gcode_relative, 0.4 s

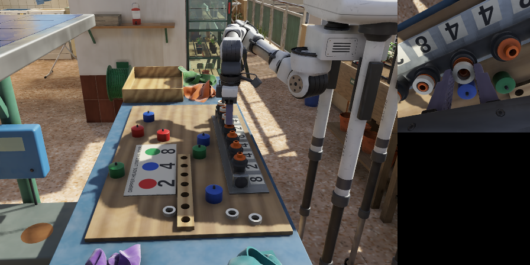R 507 90 118, -1 0 -100, 10 99 0, 31. Base. Camera 576 1125 548, 3 -91 -42, -100 -3 0

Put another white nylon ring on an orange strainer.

G91 G1 X0.0 Y0.0 Z-8.9 A0.0 B0.0 C0.0 S24.9
